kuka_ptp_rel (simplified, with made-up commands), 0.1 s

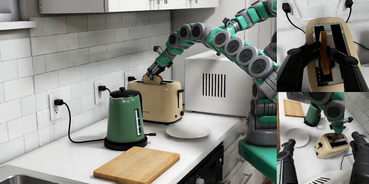R joints 100 -5 13 28 36 34 -40, 240 -429 373, 86 22 -46, 44 -78 44, 126, tips 0 -75 146, 12 74 147, -12 74 147. L joints -19 15 -25 3 21 22 108, 489 -516 227, 42 -54 -73, -79 -62 1, 5, tips 0 11 145, 12 -11 146, -12 -11 146. Camera 904 1374 559, -17 -96 -21, -98 18 -3

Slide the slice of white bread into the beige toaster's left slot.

L: GRIP(15.0)
L: SET_thumb({thumb_x 0.0, thumb_y 6.9, thumb_z 0.6})
L: SET_index({index_x 0.0, index_y -6.4, index_z 0.6})
L: SET_middle({middle_x 0.0, middle_y -6.4, middle_z 0.6})
